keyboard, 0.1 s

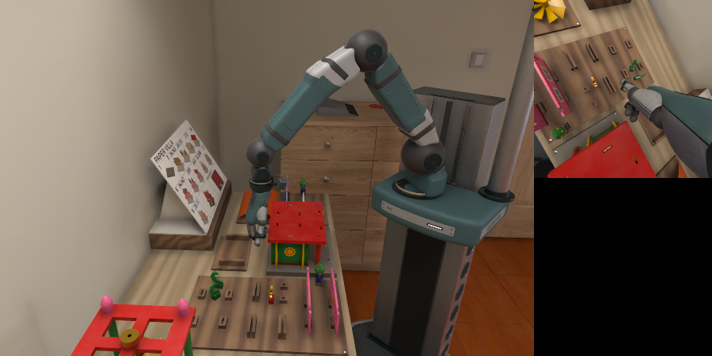R 18 591 930, 58 80 16, -77 60 -22, 0, tips 61 97 79, 22 63 94, 5 65 99. Base. Camera 745, 0 42 91, 100 1 0

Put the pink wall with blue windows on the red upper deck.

> d10 s19 e2
